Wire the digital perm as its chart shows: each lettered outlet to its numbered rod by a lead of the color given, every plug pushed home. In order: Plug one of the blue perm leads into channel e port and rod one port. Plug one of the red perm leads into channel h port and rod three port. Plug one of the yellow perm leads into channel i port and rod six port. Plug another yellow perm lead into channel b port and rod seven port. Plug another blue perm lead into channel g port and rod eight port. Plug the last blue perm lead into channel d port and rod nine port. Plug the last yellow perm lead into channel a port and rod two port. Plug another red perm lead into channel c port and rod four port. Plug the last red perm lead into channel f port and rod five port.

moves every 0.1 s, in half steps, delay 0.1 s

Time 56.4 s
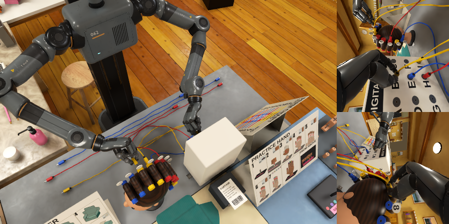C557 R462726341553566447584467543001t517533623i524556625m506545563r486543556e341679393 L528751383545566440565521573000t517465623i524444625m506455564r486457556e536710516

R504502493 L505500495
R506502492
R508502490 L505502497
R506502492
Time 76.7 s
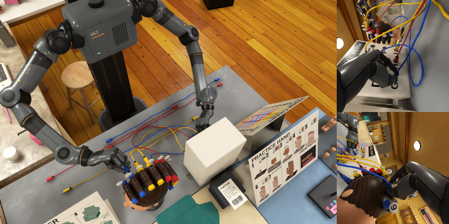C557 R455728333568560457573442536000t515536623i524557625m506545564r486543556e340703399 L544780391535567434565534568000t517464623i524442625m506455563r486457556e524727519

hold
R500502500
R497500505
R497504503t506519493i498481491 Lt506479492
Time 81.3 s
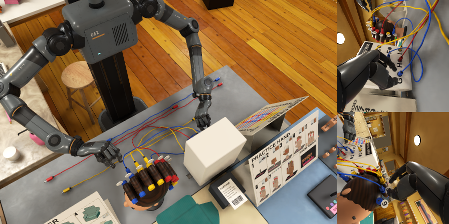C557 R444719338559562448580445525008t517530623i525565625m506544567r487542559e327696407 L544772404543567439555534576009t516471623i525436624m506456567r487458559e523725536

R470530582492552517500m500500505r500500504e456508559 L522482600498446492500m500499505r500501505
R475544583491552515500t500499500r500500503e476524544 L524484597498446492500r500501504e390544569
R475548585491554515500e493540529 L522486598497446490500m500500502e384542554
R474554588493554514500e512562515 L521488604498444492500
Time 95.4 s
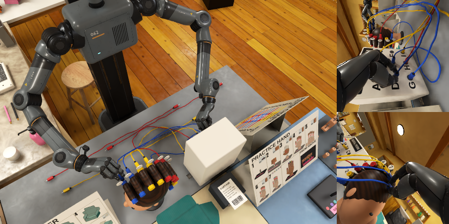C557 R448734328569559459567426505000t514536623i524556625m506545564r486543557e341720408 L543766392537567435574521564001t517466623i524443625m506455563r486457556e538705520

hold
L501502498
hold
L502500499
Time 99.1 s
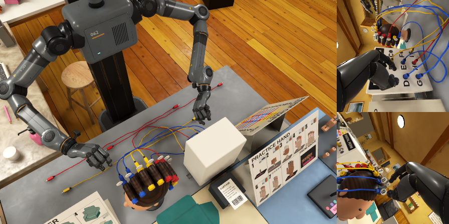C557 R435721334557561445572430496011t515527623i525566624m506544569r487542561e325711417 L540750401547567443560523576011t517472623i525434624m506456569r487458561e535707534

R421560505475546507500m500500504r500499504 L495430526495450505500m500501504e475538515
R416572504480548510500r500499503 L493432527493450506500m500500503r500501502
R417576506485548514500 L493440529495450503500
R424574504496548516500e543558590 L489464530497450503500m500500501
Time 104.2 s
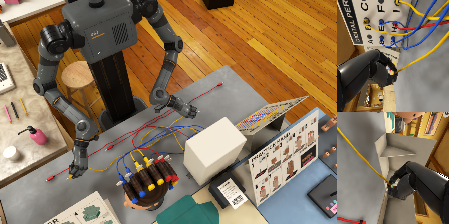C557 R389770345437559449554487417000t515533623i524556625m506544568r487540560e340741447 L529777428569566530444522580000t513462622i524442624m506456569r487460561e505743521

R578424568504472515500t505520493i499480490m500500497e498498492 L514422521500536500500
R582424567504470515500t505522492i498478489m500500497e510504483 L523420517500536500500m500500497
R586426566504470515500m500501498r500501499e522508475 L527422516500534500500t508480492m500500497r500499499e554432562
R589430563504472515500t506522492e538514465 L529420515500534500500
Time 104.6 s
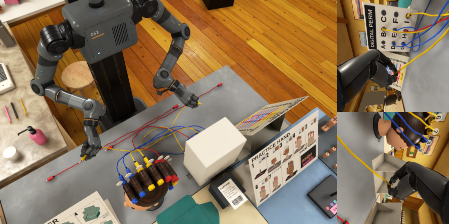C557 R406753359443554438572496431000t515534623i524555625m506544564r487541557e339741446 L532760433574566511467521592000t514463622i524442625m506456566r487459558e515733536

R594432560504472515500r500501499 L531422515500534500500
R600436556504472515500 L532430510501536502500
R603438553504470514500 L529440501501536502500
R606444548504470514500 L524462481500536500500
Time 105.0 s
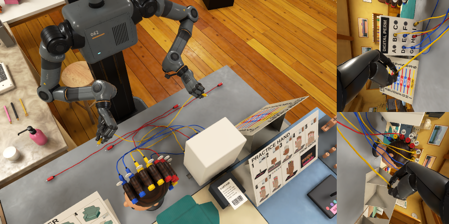C557 R426739372452550428585507448000t514534623i524555625m506545563r486542556e350744438 L538744435575566492492521597000t514463623i524442625m506456564r487458557e525715550

R609448544504472515500 L521486461500534500500
R614458538504470515500 L519506445500534500500
R615472529504468515500t507520493i498480491 L515520432499536502500
R612508508504468515500t508522492i498478489 L513528426499536502500
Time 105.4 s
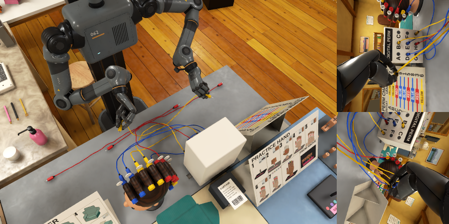C557 R449728381463546419593518468000t514534623i524555625m506545563r486543556e372746427 L542740428570566474517520596000t515463623i524442625m506456564r487458557e529704552

R606546484506468515500 L511528425500536500500
R592572465506468515500 L509528425500534500500t508480492m500499500r500499499
R585584455506468513500 L505528426501534502500
R580590452505470511500 L500526436501530502500
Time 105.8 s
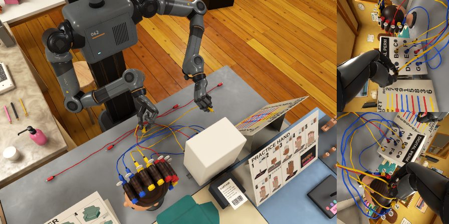C557 R475737379478545413595532493000t515534623i524555625m506545563r486543556e385742421 L545746409559566455544520587000t515463623i524442625m506456564r486458557e535705538

R576590451503470512500 L494522448499526502500
R554584444504468514500 L490516461499520502500
R525576438506468513500 L488510470500516500500
R490554439504474509500 L486506479500512500500
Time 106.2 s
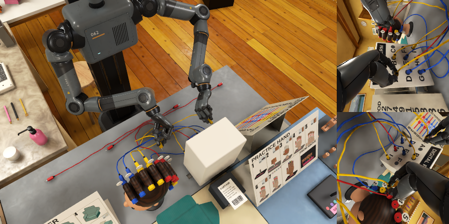C557 R490755368493546411590542514000t515534623i524555625m506545563r486543556e388738415 L543750398550567445559521578000t516463623i524442625m506455564r486457556e537704530

R466532451503482505500 L490504486500508500500
R467516467503488503500 L494502493
R479506483t504516495i499483493 L495502497500502500500
R491502490501498502500t503510498i499489496
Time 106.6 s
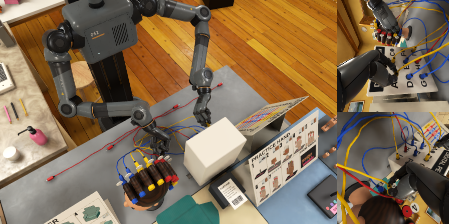C557 R485761359501548412585545526000t515534623i524555625m506545563r486543556e381736412 L541751395547567442563521575000t516463623i524442625m506455564r486457556e538703528

R494504493 L499500498
Ri499488495
Ri499487495
hold
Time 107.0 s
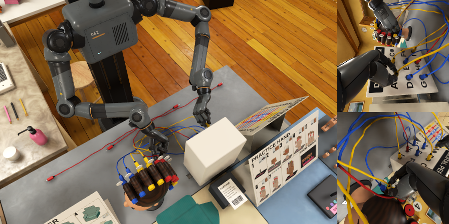C557 R484762358501548412585546526000t514534624i524556625m506545563r486543556e380736411 L541751395547567442563521575000t516463623i524442625m506455564r486457556e538703527

hold
hold
hold
R506500498498502499500 L505502495500506500500
R510500497495504497500 L511502489500510500500
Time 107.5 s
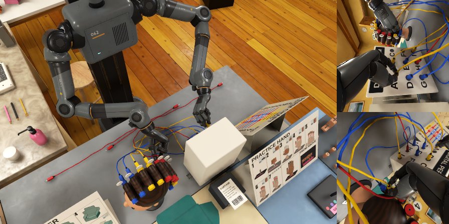C557 R484762358501548412585546526001t514533624i524556625m506545563r486543556e380736411 L541751395547567442563521575000t516463623i524442625m506455564r486457556e538703527

R508500500 L512500491
R504500499 L508500492
R503500497 L502498493t508479492i498523489
R502500493 L502498493
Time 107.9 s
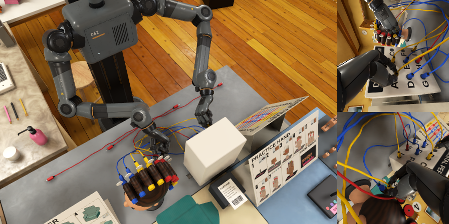C557 R486762358500546411586546524001t515533624i524555625m506545563r486543556e382736412 L543751393544567440566521572000t516463623i524442625m506455564r486457556e539701524

R504500493 L507502494
R506500492 L508502492
R506500492 L507502494
R506500492
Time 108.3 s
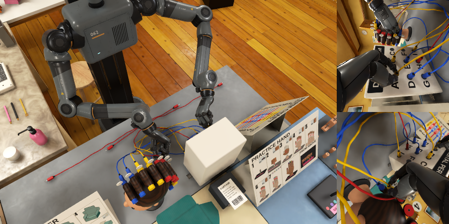C557 R487762356500546411586546524001t515533624i524555625m506545563r486543556e383736411 L543751392544567440566521572000t517464623i524442625m506455564r486457556e539700523

R506502490
R504502491t503514495i499485494
R502500491t504517495i499483493
Rt504519494i499481492
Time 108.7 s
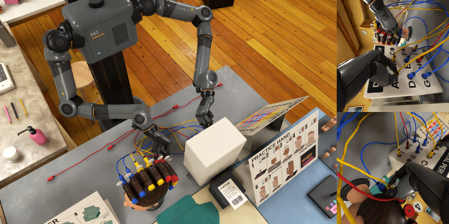C557 R487762355500546411586546524001t515533624i524555625m506545563r486543556e384736411 L543751392544567440566521572000t517464623i524442625m506455564r486457556e539700523

Rt504521492i498479490
R501500496t505523492i498477489
Rt505524491i498476488
hold
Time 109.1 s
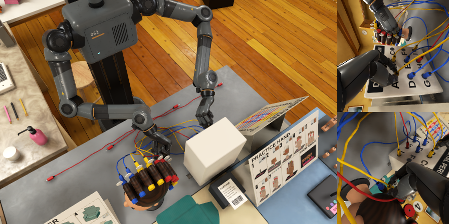C557 R487762355500546411586546524000t513534623i524555625m506545563r486543556e384735411 L543751392544567440566521572000t517464623i524442625m506455564r486457556e539700523

Rt506524491
R502500493
R504500491
hold
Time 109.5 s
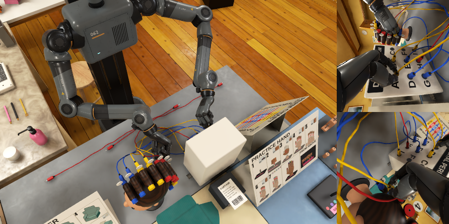C557 R487762355500546411586546524000t512534623i524554625m506545563r486543556e384735411 L543751392544567440566521572000t517464623i524442625m506455564r486457556e539700523

hold
R498500499
R495500505
R494500510
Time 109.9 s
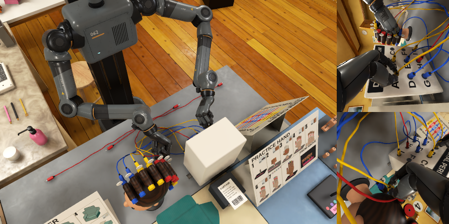C557 R487762355500546411586546524000t512534623i524554625m506545563r486543556e384736411 L543751392544567440566521572000t517464623i524442625m506455564r486457556e539700523

R493500512500500500500t507517495i499482492
R494500508t506511497i499488495
hold
Rt506511497 Lt505479492
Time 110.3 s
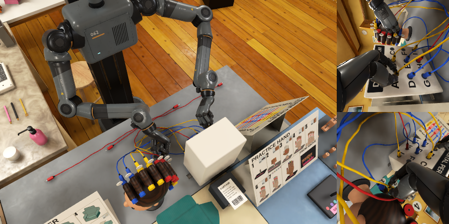C557 R486762357500546411586545524000t512534623i524555625m506545563r486543556e382736411 L543751392544567440566521572000t517464623i524442625m506455564r486457556e539700523

Ri499487495
R500502500498500499500
R502506501488502493500
R502510501478502489500
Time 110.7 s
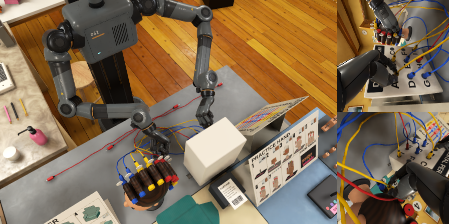C557 R486762357501545411586545523000t513534623i524555625m506545563r486543556e382736412 L543751392544567440566521572000t516464623i524442625m506455564r486457556e539700523

R501508504483500492500t505513497i499486495
Rt505515495i499483493
R502500499498500499500t505513496i499485494
Rt505512497i499487495
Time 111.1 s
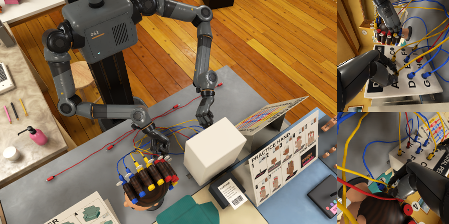C557 R486763357502536407589543518000t513534623i524555626m506545563r486543556e380739415 L543751392544567440566521572000t516464623i524442625m506455564r486457556e539700523

R501502498
R503500495
R504500493
R506500492
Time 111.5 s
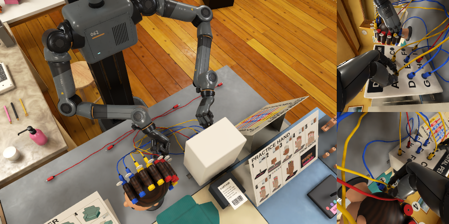C557 R486763356502535406589543518000t513534624i524555626m506545563r486543556e381739415 L543751392544567440566521572000t516464623i524442625m506455564r486457556e539700523

R506500492
R506500490
hold
Rt504515496i499485494
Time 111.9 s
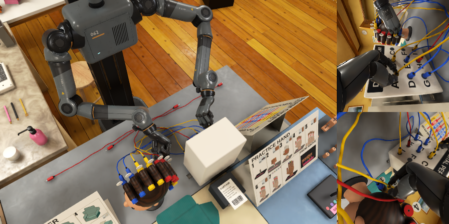C557 R487763355502535406589543518000t513533624i524555626m506545563r486543556e382738414 L543751392544567440566521572000t516464623i524442625m506455564r486457556e539700523

Rt505517495i499483493
Rt505520493i499481491
Rt505523491i498478489
R502500493t506525491i498476488
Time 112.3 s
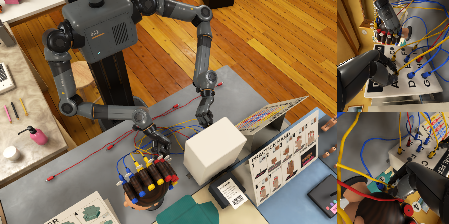C557 R488763355502535406589543518000t513534624i524554625m506545563r486543556e382738414 L543751392544567440566521572000t516464623i524442625m506455564r486457556e539700523

R504500493t507525491
Rt508524491i498476488
hold
hold
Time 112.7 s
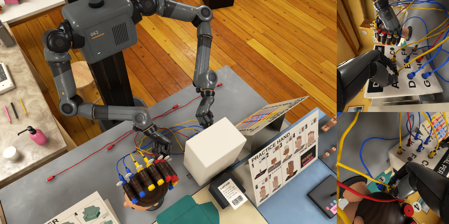C557 R488763354502535406589543518000t511534623i524553625m506545563r486543556e382738414 L543751392544567440566521572000t516464623i524442625m506455564r486457556e539700523

R501502496 L506502492
R503502495 L510504489
R506502490 L513504486
R509504485 L514506484
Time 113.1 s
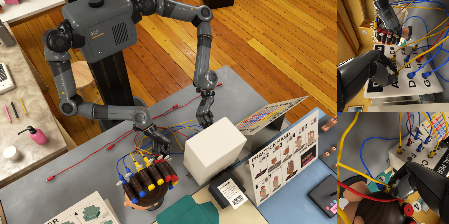C557 R488763354502535406589543518000t510535623i524553625m506545563r486543556e382738414 L544751391544567440566521572000t516464623i524442624m506455564r486457556e539700522

R509504481 L518506481
R513506478 L519508478
R512506476 L519508478
R511506478 L522510480t502478491i498521490
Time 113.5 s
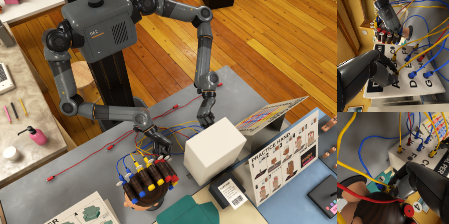C557 R489763353502535406589543518000t510534623i524553625m506545563r486543556e384737413 L544751390544567440567521572000t517464623i524442624m506455564r486457556e540700520

R509506479 L522510480
hold
R505504486 L517508487
R500504492 L513506494
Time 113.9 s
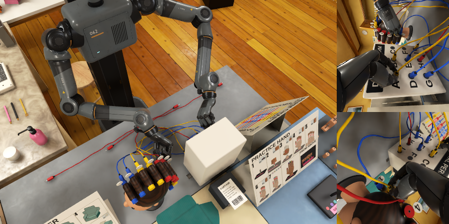C557 R489763353502535406589542518000t510534623i524552625m506545563r486543556e385737413 L544751389544567440567521572000t515464623i524443624m506455564r486457556e540700519

R500504492 L511506495
hold
R502502491
hold
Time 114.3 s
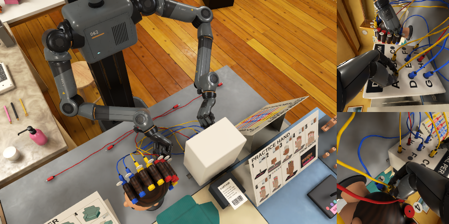C557 R489763353502535406589542518000t510535623i524553625m506545563r486543556e384737413 L544751389544567440566521572000t514464623i524443624m506455564r486457556e540700520

L511504493
R499502498 L504502499
R499500502 L499500502t504483494i499515493
Rt509518494i499484492m500499502r500499502 L499500502t502494498i500505498
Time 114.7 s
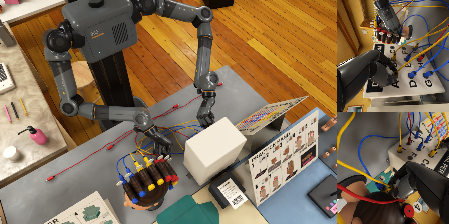C557 R489763353502535406589542518000t510535623i524553625m506545563r486543556e384737413 L544751390544567440566521572000t513464623i524443624m506455564r486457556e540700521

Rt507506499i500498498m500498507r500499505 Lt501501500i500499500
Rt506498501i501508500m500500508r500496507 L498500501500502500500t501502500i500499500
R498500507t506496501i501509500m500500509r500498507 L496498501t501502500i500499500
R498492530t507496501i501508500r500500506 L492488510
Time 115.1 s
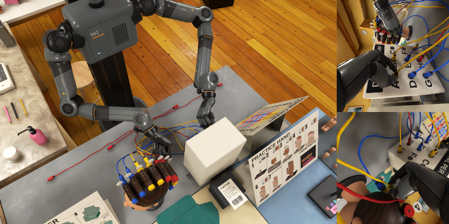C557 R489763353502535406589543518002t513533623i524558625m506544571r487540562e383737413 L544751390544567440567521572002t514466623i525441624m506455564r486457556e540700521

R497482559499502498500i500503500 L485474523t500502500i500498500
R496468592500510494500t504495499i500504500 L478458541500494500500t501507500i500494500m500501504r500501504
R490458612502518491500t500496499 L473448555498488501500t502506500m500501507r500501505
R473454615503526489500t498497499 L478442564496476501500t502505501m500502507r500501505
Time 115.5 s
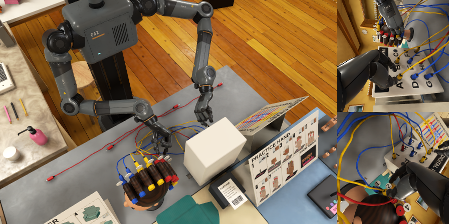C557 R487757371498536407591539513011t519527623i525565625m506544575r487541567e382742420 L540743398546567442563521574009t515471623i525436624m506456567r487458559e539697530

R452456602505532486500t498500500 L484440566496468501500m500500506r500501505
R419468563507534486500 L483446567494464500500m500500504r500501505e478506564
R389480525507532486500 L476458566490462501500t501500500m500499503r500501504e474514559
R371488499507532488500 L464478566490460501500
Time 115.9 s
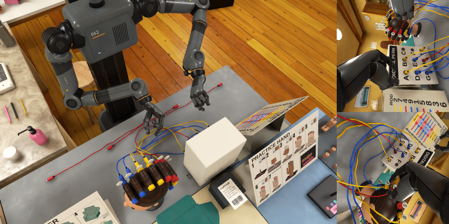C557 R474751386483541410595530496012t517526623i525566625m506544575r487541567e379746430 L538733411557565450546525585012t516474624i525434624m506457573r487459565e536697542

R369492489508530490500 L452498562489462499500i500500501r500500501
R368494485508530490500e410494534 L443520559491462498500m500500501r500500501
R370496485508530490500e406486537 L440534555494460500500
R371498482505530488500 L439540549496458501500
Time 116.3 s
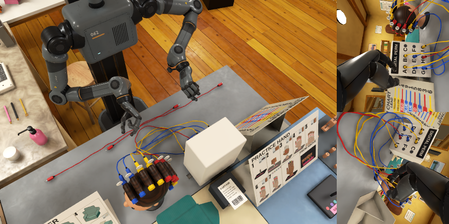C557 R446749384469548418595523477012t517527623i525566625m506544575r487541567e360748438 L528734425569562463520532593012t517473624i525434625m506456575r487460566e529707550

R370502479503530489500 L441542545500460500500
R370506477501532487500 L444542538504460501500
R371510474498532486500 L449544534505460503500
R374516471494530487500 L452546529507462502500
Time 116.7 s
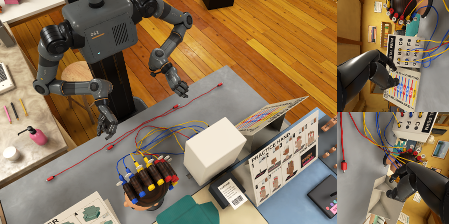C557 R418750380457554428589514457012t517527623i525566625m506544575r487541567e340742449 L516742435576563485492532594012t517473624i525434625m506456575r487460567e517726548

R375520467492530486500 L455550524509462502500e442566451
R377524464492532486500 L457552518509462504500e441558448
R380530461490532486500 L460554515509460504500e437552450
R382534459490532486500 L464558512507460504500e427546457
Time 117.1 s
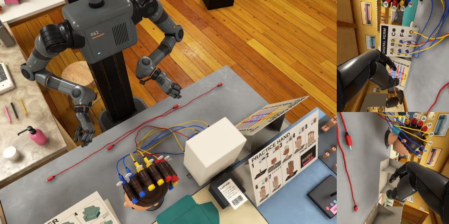C557 R392754373447556436578503438012t517527623i525566625m506544575r487541567e325732464 L508753441575566510465527590012t517473624i525434625m506456575r487460567e504740539

R381536457490532484500 L470560510507462502500e411544470
R382536453490532484500 L476558512505466503500e408536481
R389538449490530484500 L485552514504468501500e416524489
R416540431493530483500 L495544514502474501500e430514494
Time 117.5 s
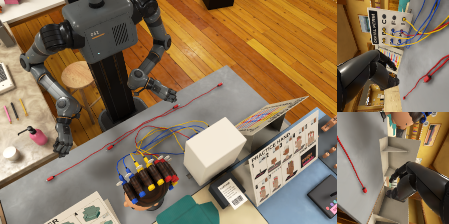C557 R366762364440559446561489421012t517527623i525566625m506544575r487541567e322727475 L502765445568566532441522578012t517473624i525434625m506456575r487460567e487749533

R447544417496530485500 L503536510502480499500e445508496
R470542425497524488500 L506526507500486500500e468504496
R479540445497518490500 L507518504500490500500e485502498
R488528470498512494500 L505508505500494500500
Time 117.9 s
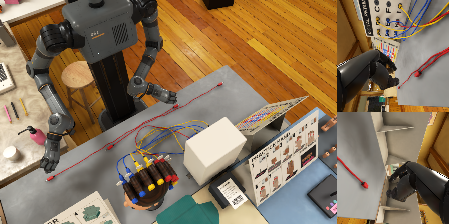C557 R355771349437564456543481412012t517527623i525566625m506544575r487541567e329734468 L502772447562566542430521569012t517473624i525434625m506456575r487460567e475751531

R493516487 L503504505
R495508495499502498500 L503502503
R497504497 L502502501500498500500
hold
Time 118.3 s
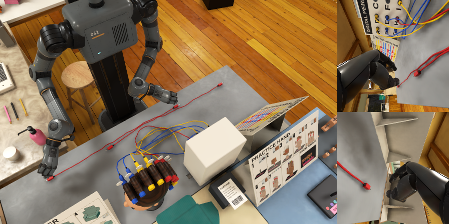C557 R353775346437565458539480410012t517527623i525566625m506544575r487541567e332737465 L503773448561566544429521567012t517473624i525434625m506456575r487460567e474751531

hold
hold
hold
R501526502 L504526499
R501554502 L508554498500498500500
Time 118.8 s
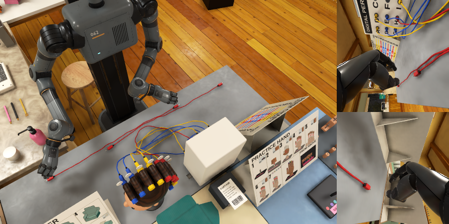C557 R353775346437565458539480410012t517527623i525566625m506544575r487541567e332737465 L503773448561566544429521567012t517473624i525434625m506456575r487460567e474751531

R501572502502498499500 L508572498
R501574502 L508574498500498500500
R501560502500498500500 L506560498500498500500
R501540502 L502540499
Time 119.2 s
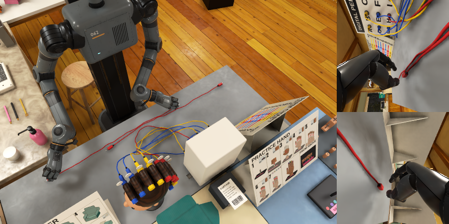C557 R353790346437565458540480410012t517527623i525566625m506544575r487541567e337740465 L504788447560565545428521566012t517473624i525434625m506456575r487460567e474751530

R501520502e499500496 L500520500
L500508500
R498502501
hold
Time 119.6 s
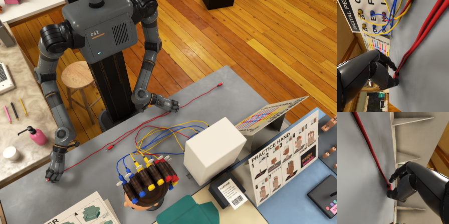C557 R353794346437565457540480411011t516527623i525566625m506544575r487541567e337740464 L504792447560566545427522565011t516473623i525434625m506456575r487460567e473751529

Rt501502500i500498500 Lt501498500i499504499
Rt501504500i500496500 L502500501500498500500t501495500i499507499
R498500499500498500500i500496500
Rt501504500i500495500 Lt501496500
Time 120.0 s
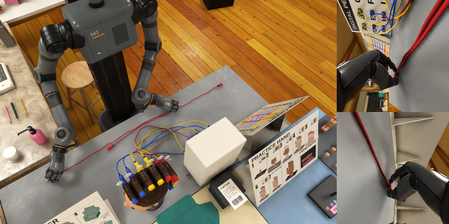C557 R353794346437565457540480411008t516529623i525563625m506544575r487541567e336740464 L505792447560566546427521565006t516470623i525439625m506456575r487460567e473751529

R499500498500502500500t501503500i500495500 L500500500500502500500t501496500i500504500
Rt500503500i499495500
R502496499t500503500i499495500 L500498500t500501500i500502500
R502484501500498500500t500499500i500498499 L500490500500502500500t501491498i499508497m500500499r500500499
